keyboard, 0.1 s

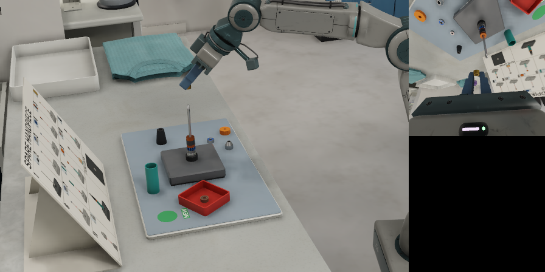R -73 623 1460, -62 77 16, -26 -1 -97, 13. Base. Camera 852, -2 47 88, 100 5 0

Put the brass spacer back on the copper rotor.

> f7 s6 x6
